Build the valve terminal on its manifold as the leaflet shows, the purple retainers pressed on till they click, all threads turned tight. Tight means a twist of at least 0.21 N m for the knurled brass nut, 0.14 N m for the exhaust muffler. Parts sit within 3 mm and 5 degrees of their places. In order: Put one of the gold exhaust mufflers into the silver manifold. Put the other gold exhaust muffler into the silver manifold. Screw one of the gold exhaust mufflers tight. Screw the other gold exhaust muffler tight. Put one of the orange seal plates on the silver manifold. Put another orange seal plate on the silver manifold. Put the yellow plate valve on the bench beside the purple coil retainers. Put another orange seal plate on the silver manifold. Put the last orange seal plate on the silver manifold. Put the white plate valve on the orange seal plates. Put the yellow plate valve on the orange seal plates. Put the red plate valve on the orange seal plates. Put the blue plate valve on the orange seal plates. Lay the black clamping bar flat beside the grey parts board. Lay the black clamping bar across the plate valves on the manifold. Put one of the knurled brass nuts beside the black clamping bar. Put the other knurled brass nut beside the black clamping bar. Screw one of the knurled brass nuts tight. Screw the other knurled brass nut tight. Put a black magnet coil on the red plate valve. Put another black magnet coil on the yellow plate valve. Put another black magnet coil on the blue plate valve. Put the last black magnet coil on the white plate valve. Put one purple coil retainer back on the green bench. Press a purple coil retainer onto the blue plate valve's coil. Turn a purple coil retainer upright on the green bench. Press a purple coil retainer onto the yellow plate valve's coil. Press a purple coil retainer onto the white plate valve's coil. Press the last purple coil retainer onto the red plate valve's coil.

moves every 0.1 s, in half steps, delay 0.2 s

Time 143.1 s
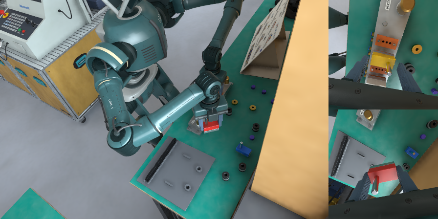C550 R508689387500600499597500525055e443649353 L520719456500600500584500446064e552632517

R508500625501398502500 L561474606500474500500
R508500625500398500500 L563474605502472499500
R508498625502398499500 L563474605503472501500e455502631
R507506623500398500500 L563476605501472502500e445510621
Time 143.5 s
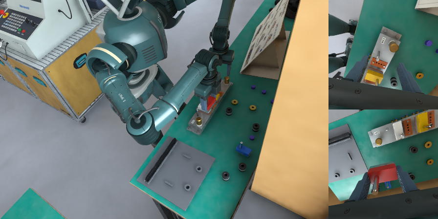C550 R510689413499600499555501584055e459646360 L532710475500600499592500461064e550629544

R508536607500398500500 L563476605500474500500e436520614
R506572583500400500500 L562478603502476499500e435530599
R504604550503404501500 L554478591502480499500e441530575
R502620521503408501500 L545482576503484501500
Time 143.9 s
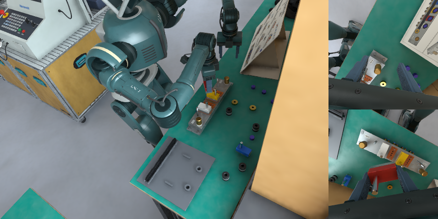C550 R512691438500600499484501599055e475647374 L545704497500600499598500480064e538631570

R500616504502420499500 L529490546503490501500
R502596499499438498500 L511496517502496499500
R501556497500464500500 L501500502
R499520498
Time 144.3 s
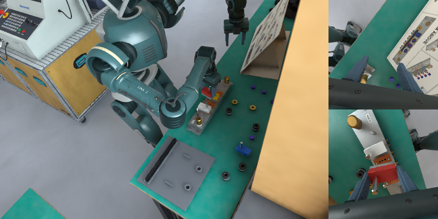C550 R512714445500600500427500569055e478658378 L554701512499600499600501492064e528636583

hold
hold
R502510499
R502522499
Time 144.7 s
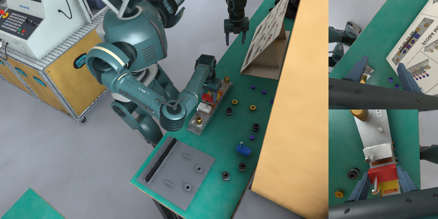C550 R512721445500600500417500556055e477661379 L554701513500600500600500492064e528636583

R502524499
R500518500
R500514500
R500514500
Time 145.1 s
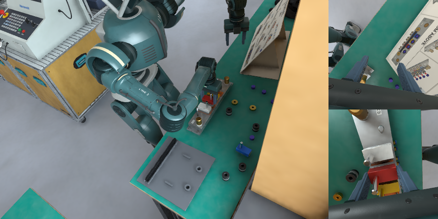C550 R512725445500600500417500556055e477662379 L554701513500600500600500492064e528636583

hold
hold
R500502500499500498510
R500502500499500498509
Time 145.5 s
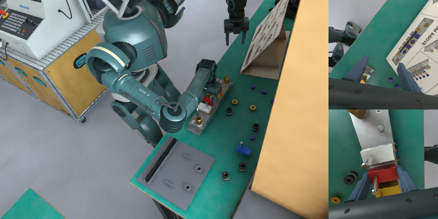C550 R512727445499600500417499556055e476664379 L554701513500600500600500492064e528636583

hold
hold
R500494500
R500468500500496500500
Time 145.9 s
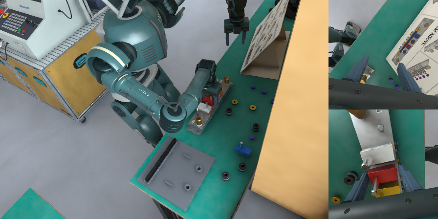C550 R512727445500600500417500556064e476664379 L554701513500600500600500492064e528636583

R503436494500490500500
R513412470500470500500
R527410440500448500479
R539436408501434502500
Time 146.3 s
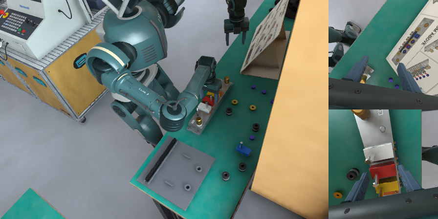C550 R512721445500600500416500554064e477660378 L554701513500600500600500492064e528636583

R549470388501428502500
R554492376500426500500
R555498375499424498500
R555498375499422498500
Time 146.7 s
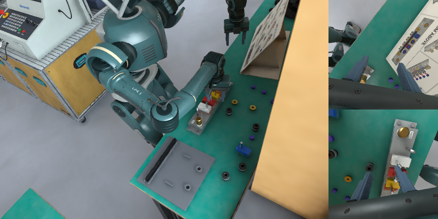C550 R520708428500600500401500514046e471651370 L554701513500600500600500492064e528636583

R555500375498422501500
R554508376498424501500
R551522384499428498500
R538546411499440498500
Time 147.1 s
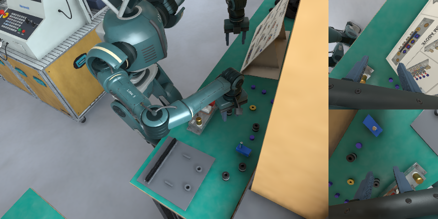C550 R531707402500600501408500461043e465649365 L554701513500600500600500492064e528636583

R526562443497452499500
R513548473497472499500
hold
R501502502499498498500
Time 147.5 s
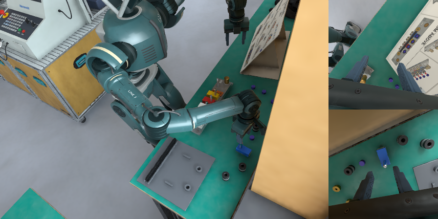C550 R539715382500600500433500426043e466651366 L554701513500600500600500492064e528636583

R501500502
hold
R500504500
R502524499
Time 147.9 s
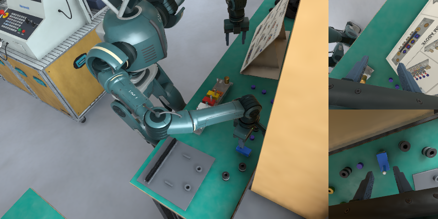C550 R540718381500600500437500422043e467653367 L554701513500600500600500492064e528636583

R501546497
R501560497
R501560497
R500550500
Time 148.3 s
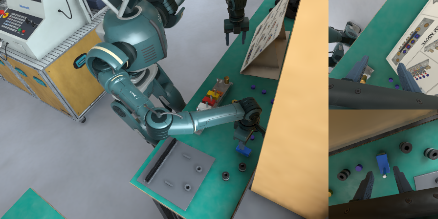C550 R540723381500600500437500422043e467655367 L554701513500600500600500492064e528636583

R501538502
R501524502500500500500
R500516500500500500476
hold
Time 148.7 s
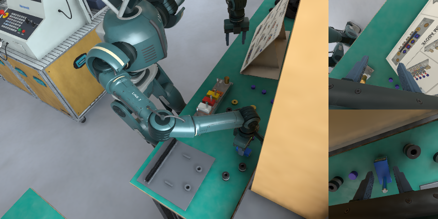C550 R540733381500600500437500422043e468660369 L554701513500600500600500492064e528636583

hold
hold
hold
hold
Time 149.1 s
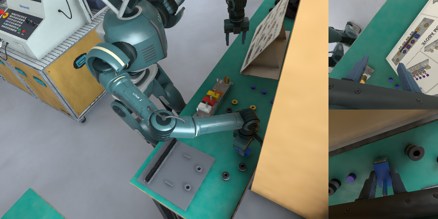C550 R540735381500600500437500422028e468661370 L554701513500600500600500492064e528636583

R500494500
R500468500
R501434502
R499400510
R496380522
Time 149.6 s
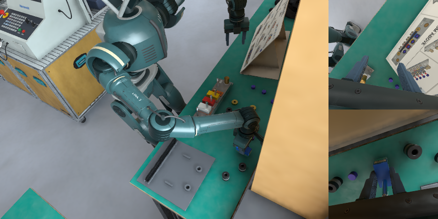C550 R540731381500600500437500422027e468660369 L554701513500600500600500492064e528636583

R492380545
R490394569501502502500
R486432596501514502500
R484466613501532502500
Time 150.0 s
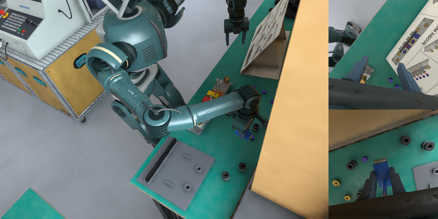C550 R539708387501600500437500423027e467649366 L554701513500600500600500492064e528636583

R481492612501562502500
R483496604500586500500
R486500596500600500500
R487500593502604499500
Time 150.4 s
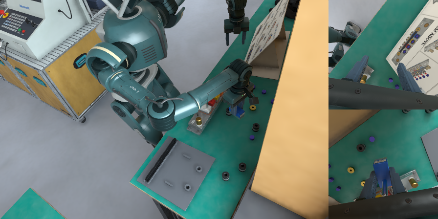C550 R536701409500600500416500446027e471646370 L554701513500600500600500492064e528636583

R487500589502606499500
R487500586500606500500
R486500585501606502500
R484500584502604499500
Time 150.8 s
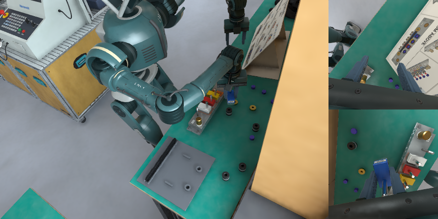C550 R533701428500600500401500517027e477647376 L554701513500600500600500492064e528636583

R483500582502604499500
R481500583500604500500
R478502582500606500500
R474510578500606500500
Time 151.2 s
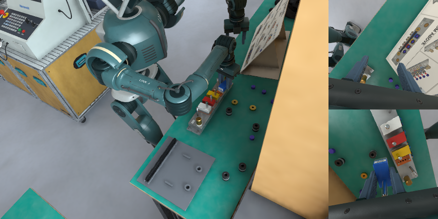C550 R530701446500600500439500579027e484648385 L554701513500600500600500492064e528636583

R476538561500604500500
R481568540502604499500
R489586522502598499500
R494584510500586500500
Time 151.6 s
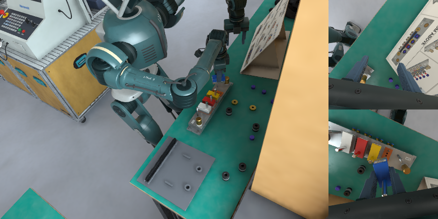C550 R525706460500600500509501600027e489651394 L554701513500600500600500492064e528636583

R497554504500554500500
R500520500500522500500
hold
hold
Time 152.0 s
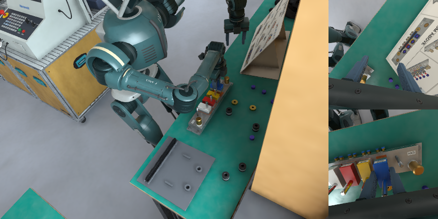C550 R524720463500600500556500583027e488661397 L554701513500600500600500492064e528636583

R500510500500500500500
R500522500500502500500
R500524500
R500518500
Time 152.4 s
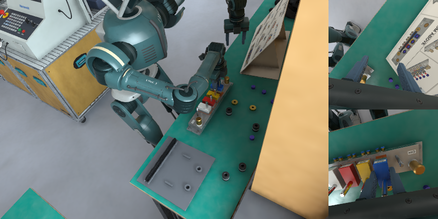C550 R524722462500600500556500583027e488661396 L554701513500600500600500492064e528636583

R500514500
R500512500
hold
R500502500
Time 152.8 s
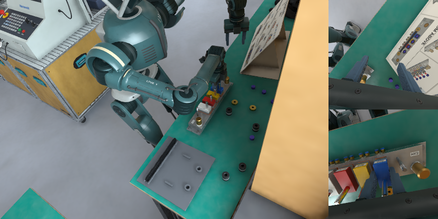C550 R524726462500600500557500582027e487663397 L554701513500600500600500492064e528636583

hold
hold
R500500500500500500510
R500500500500500500505
